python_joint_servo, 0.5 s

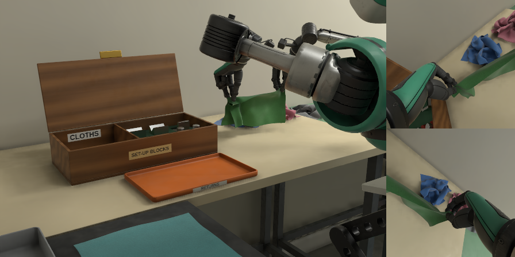R joints 98 38 -76 93 59 -81 53, 623 -121 147, -1 -1 -100, 100 0 -1, 0, tips 17 45 122, 24 58 125, 6 55 123, -10 43 56, -22 42 51. L joints 123 34 -109 91 77 -64 62, 624 102 145, -1 0 -100, -100 0 1, 0, tips 15 -37 125, 25 -50 126, 8 -51 124, -10 -43 56, -22 -42 51. Torso joints 200. Base. Camera -514 946 434, 82 -50 -27, -52 -85 -1
right.servo_j([1.712, 0.660, -1.326, 1.616, 1.034, -1.416, 0.929])
right.gripper.move(0.000)
right.move_thumb(0.017, 0.045, 0.122)
right.move_index(0.024, 0.058, 0.125)
right.move_middle(0.006, 0.055, 0.123)
right.move_ring(-0.010, 0.043, 0.056)
right.move_little(-0.022, 0.042, 0.051)
left.servo_j([2.144, 0.600, -1.896, 1.595, 1.339, -1.120, 1.086])
left.gripper.move(0.000)
left.move_thumb(0.015, -0.037, 0.125)
left.move_index(0.025, -0.050, 0.126)
left.move_middle(0.008, -0.051, 0.124)
left.move_ring(-0.010, -0.043, 0.056)
left.move_little(-0.022, -0.042, 0.051)
torso.move(0.200)
base.move(0.000, 0.000, 0.000)

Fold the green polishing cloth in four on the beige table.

right.servo_j([1.628, 0.740, -1.352, 1.785, 0.960, -1.392, 1.035])
right.move_thumb(0.019, 0.067, 0.111)
right.move_index(0.021, 0.045, 0.119)
right.move_middle(0.005, 0.045, 0.118)
right.move_little(-0.021, 0.041, 0.052)
left.servo_j([2.082, 0.642, -1.929, 1.708, 1.214, -1.082, 1.206])
left.move_thumb(0.020, -0.074, 0.106)
left.move_index(0.018, -0.032, 0.117)
left.move_middle(0.005, -0.038, 0.116)
